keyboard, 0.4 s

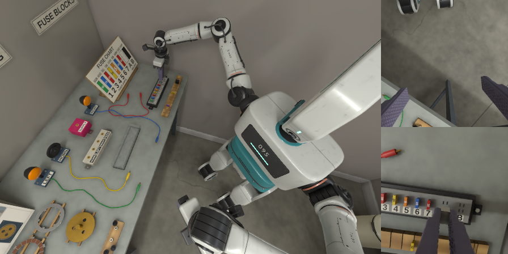R -77 809 809, 1 100 0, 24 0 97, 14. L 85 617 -4, 0 100 0, 51 0 -86, 128. Base. Camera 881, 11 86 49, 99 -13 0

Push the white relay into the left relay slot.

R> a5 f6 w2 x14
